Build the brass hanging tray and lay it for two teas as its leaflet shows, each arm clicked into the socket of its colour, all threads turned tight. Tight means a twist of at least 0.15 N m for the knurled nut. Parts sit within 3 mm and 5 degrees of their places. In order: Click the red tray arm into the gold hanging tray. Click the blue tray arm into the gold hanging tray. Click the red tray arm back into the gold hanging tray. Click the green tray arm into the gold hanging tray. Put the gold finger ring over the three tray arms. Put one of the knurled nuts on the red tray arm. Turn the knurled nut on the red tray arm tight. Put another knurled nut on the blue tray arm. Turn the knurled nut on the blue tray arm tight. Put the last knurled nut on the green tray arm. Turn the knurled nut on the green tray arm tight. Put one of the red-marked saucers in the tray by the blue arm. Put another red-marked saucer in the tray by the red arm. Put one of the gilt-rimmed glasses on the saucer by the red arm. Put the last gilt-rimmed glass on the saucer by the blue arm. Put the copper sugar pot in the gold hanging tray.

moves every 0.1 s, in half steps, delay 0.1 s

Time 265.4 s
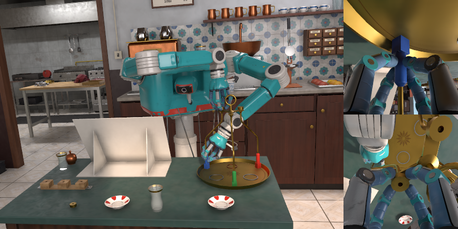C512 R549568586508599493471495404024t500480624i519500623m500518623r481500623e477515564 L532630598440579491565543437011t500513622i515500622m500488623r488500623e619543622

R499498502492408506500t500502499i498500499m500499499r502500499 Lt502485492i467499474m506532475r530499475
R500498500496452505500t500507497i492500497m500492497r509500497 Lt502485492i467499474m506531475r531499475
R500498500500504500500t500506500i495500500m500496501r505500500 Lt502485492i467499474m506531475r531499475
R500498500504556495500i497500501r503500501 Lt502485492i467499474m506531475r531499475
R500498500508590494500t500499500i499500500m500501500r501500500 Lt502485492i467499474m506531475r531499475
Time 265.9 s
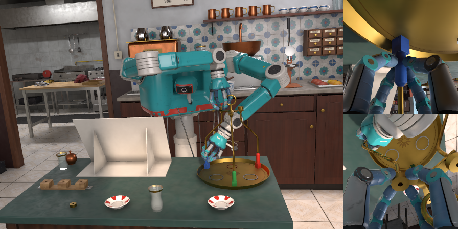C512 R549568586508599492526491404023t500481622i518500622m500517622r482500622e477516564 L532630598440579491565543437012t500513622i515500622m500488623r488500623e619543622

R500500500509604492500t500504497i492500496m500494496r508500496 Lt502485492i467499474m506531475r531499475
R500500500508590494500t500503498i495500497m500495497r506500497 Lt502485492i467499474m506531475r531499475
R500498500504550495500t500501500i500500501m500500501r501500500 Lt502485492i467499474m506531475r531499475
R500498500500498500500t500499501i503500501m500503502r498500501 Lt502485492i467499474m506531475r531499475
R500498500495444503500t500497501i504500501m500504502r497500501 Lt502485492i467499474m506531475r531499475
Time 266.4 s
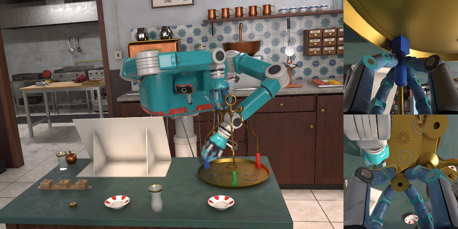C512 R549568586508599493455497411023t500481623i517500623m500517622r482500623e477516564 L532630598440579491565543437012t500513622i515500622m500488623r488500623e619543622

R500498500492410506500t500496500i505500500m500505500r496500500 Lt502485492i467499474m506531475r531499475
R499498502491396508500r496500500 Lt502485492i467499474m507531475r531499475
R499498502492410506500t500503499i498500499m500498499r502500499 Lt502485492i467499474m507531475r531499475
R499498502496450505500t500507498i491500497m500491497r508500497 Lt502485492i467499474m507531475r531499475
R500498500500502500500t500505500i495500500m500496500r505500500 Lt502485492i467499474m507531475r531499475
